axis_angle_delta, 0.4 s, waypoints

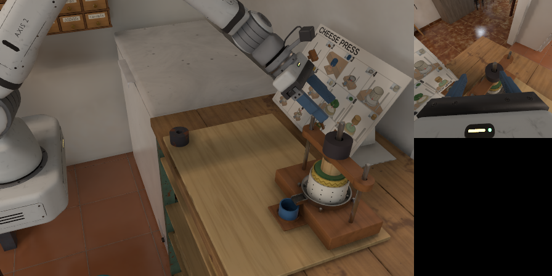R 743 -205 267, 57 -54 -62, -69 -72 -1, 74. Camera 274 -793 694, 26 77 -58, 95 -33 -1

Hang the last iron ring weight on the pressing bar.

position: -4.7 13.3 -6.9; rotation: 0.57 0.81 0.15 4.2
